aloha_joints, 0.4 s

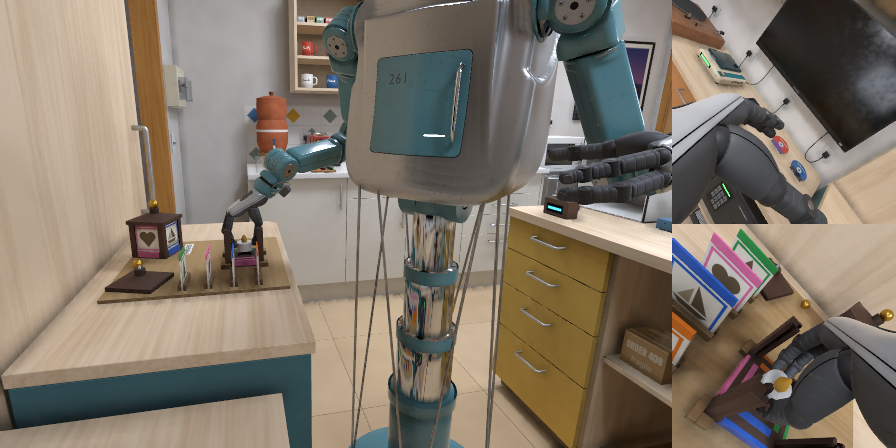R joints -39 14 17 118 -2 -52 40, 211 -428 65, -3 -2 -100, 79 -62 -1, 32, tips 15 23 124, 24 69 125, 6 70 125. L joints -23 14 40 121 94 -68 28, 327 307 326, 29 -95 -15, -94 -31 16, 96, tips 15 12 123, 21 -106 124, 4 -106 125. Torso joints 528. Base. Camera 834 395 375, -75 -62 -25, -64 77 1
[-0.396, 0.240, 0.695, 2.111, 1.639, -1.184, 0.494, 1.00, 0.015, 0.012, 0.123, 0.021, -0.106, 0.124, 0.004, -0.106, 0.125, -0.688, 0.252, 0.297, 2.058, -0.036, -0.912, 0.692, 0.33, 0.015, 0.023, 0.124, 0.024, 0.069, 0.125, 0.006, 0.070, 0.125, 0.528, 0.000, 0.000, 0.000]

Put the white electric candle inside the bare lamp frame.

[-0.396, 0.241, 0.694, 2.110, 1.639, -1.183, 0.494, 1.00, 0.015, 0.012, 0.123, 0.021, -0.106, 0.124, 0.004, -0.106, 0.125, -0.654, 0.235, 0.276, 2.003, -0.078, -0.899, 0.689, 0.18, 0.014, 0.029, 0.123, 0.024, 0.066, 0.125, 0.006, 0.066, 0.124, 0.528, 0.000, 0.000, 0.000]
